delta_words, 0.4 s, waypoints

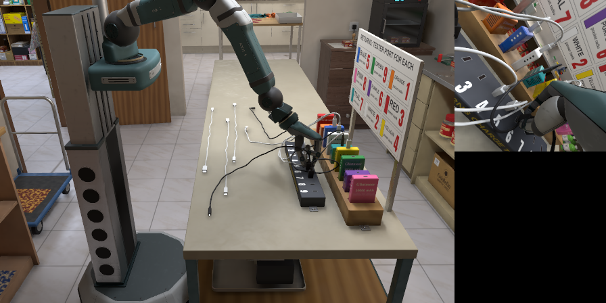R 251 574 1045, 5 95 -30, 100 -6 -4, 4, tips 14 32 125, 16 58 126, 7 44 66. Base. Camera 639, -1 45 89, 100 1 0

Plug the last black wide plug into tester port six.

R down 4 tipaway 1 cw 2 tipright 1 close 4t503522492i504479491m500501497 B500500499
